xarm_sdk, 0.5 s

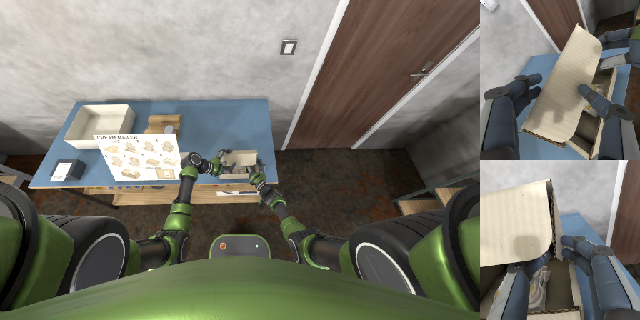R 566 -88 915, 99 4 -12, 3 -100 -8, 0, tips 0 -9 145, 12 9 145, -12 9 146. L 545 46 985, 66 -62 -42, -73 -37 -58, 55, tips 0 37 145, 12 -35 146, -12 -35 147. Base. Head 0 62. Camera 97 0 1807, 47 0 -88, 0 -100 0
right.set_servo_cartesian([566.5, -87.8, 915.1, -145.0, -81.7, -32.8])
right.set_gripper_position(2)
right.move_thumb(0.0, -8.8, 145.0)
right.move_index(11.5, 8.5, 145.1)
right.move_middle(-11.5, 8.6, 146.3)
left.set_servo_cartesian([544.9, 46.4, 984.7, -126.3, -44.2, -106.4])
left.set_gripper_position(369)
left.move_thumb(0.0, 36.6, 145.4)
left.move_index(11.5, -35.1, 146.3)
left.move_middle(-11.5, -35.2, 146.8)
base.move(0.0, 0.0, 0.0)
head.move(0.0, 61.9)

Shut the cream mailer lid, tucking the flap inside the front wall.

right.set_servo_cartesian([566.1, -87.6, 915.4, -144.4, -81.7, -33.4])
right.set_gripper_position(181)
right.move_thumb(0.0, -20.9, 145.6)
right.move_index(11.5, 21.4, 145.7)
right.move_middle(-11.5, 25.0, 146.1)
left.set_servo_cartesian([544.9, 46.2, 984.5, -126.2, -44.1, -106.1])
left.set_gripper_position(373)
left.move_thumb(0.0, 36.9, 145.7)
left.move_index(11.5, -35.8, 146.1)
left.move_middle(-11.5, -34.6, 146.7)
base.move(0.1, -0.1, 0.0)
